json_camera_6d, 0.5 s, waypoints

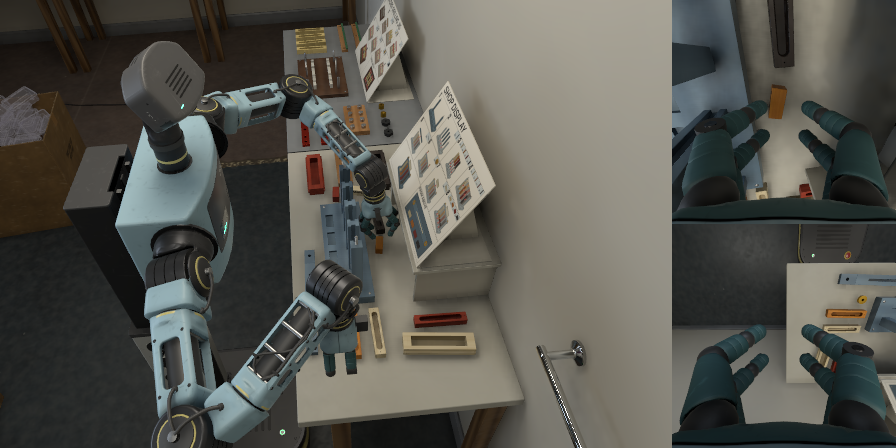R 6 248 955, 4 68 73, -9 -73 68, 36, tips 19 -26 131, 19 26 131, -19 26 131, -19 -26 131. L 130 16 1481, 18 66 73, 98 -16 -9, 34, tips 19 26 131, 19 -25 131, -19 -24 131, -19 25 131. Base. Camera 1180, -4 -68 -73
{"right": {"position": [0.006, 0.248, 0.955], "rotation": [-0.995, 0.095, -0.033, -0.092, -0.727, 0.681], "gripper": 0.036, "thumb": [0.019, -0.026, 0.131], "index": [0.019, 0.026, 0.131], "middle": [-0.019, 0.026, 0.131], "ring": [-0.019, -0.026, 0.131]}, "left": {"position": [0.130, 0.016, 1.481], "rotation": [-0.062, -0.732, 0.679, 0.982, -0.165, -0.088], "gripper": 0.034, "thumb": [0.019, 0.026, 0.131], "index": [0.019, -0.025, 0.131], "middle": [-0.019, -0.024, 0.131], "ring": [-0.019, 0.025, 0.131]}, "base": [0.000, 0.000, 0.000]}

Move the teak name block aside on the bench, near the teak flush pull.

{"right": {"position": [0.007, 0.249, 0.956], "rotation": [-0.995, 0.095, -0.033, -0.092, -0.727, 0.680], "gripper": 0.036, "thumb": [0.019, -0.026, 0.131], "index": [0.019, 0.026, 0.131], "middle": [-0.019, 0.026, 0.131], "ring": [-0.019, -0.027, 0.131]}, "left": {"position": [0.131, 0.057, 1.525], "rotation": [-0.086, -0.726, 0.682, 0.996, -0.059, 0.062], "gripper": 0.033, "thumb": [0.019, 0.025, 0.131], "index": [0.019, -0.025, 0.131], "middle": [-0.019, -0.025, 0.131], "ring": [-0.019, 0.025, 0.131]}, "base": [0.000, 0.000, 0.000]}
